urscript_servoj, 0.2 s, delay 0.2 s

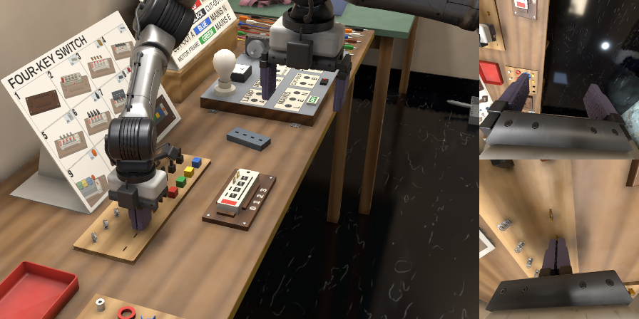R joints 19 32 -35 73 38 -76 19, 471 -335 829, -1 0 -100, 0 100 0, 1. L joints 70 11 -80 94 71 -97 80, 477 -39 1141, 0 0 -100, 0 100 0, 94. Torso joints 551. Base. Camera 1263 150 1528, -80 -29 -53, -35 94 0
servoj([0.3377, 0.5519, -0.6108, 1.2685, 0.6631, -1.3238, 0.3240]) # right
rq_move(251) # right
servoj([1.2207, 0.1917, -1.4004, 1.6416, 1.2333, -1.6901, 1.4007]) # left
rq_move(0) # left
set_torso([0.551])
set_base([0.000, 0.000, 0.0000])

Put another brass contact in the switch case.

servoj([0.3361, 0.5600, -0.6075, 1.2905, 0.6663, -1.3390, 0.3311]) # right
rq_move(255) # right
set_base([0.000, 0.000, 0.0001])
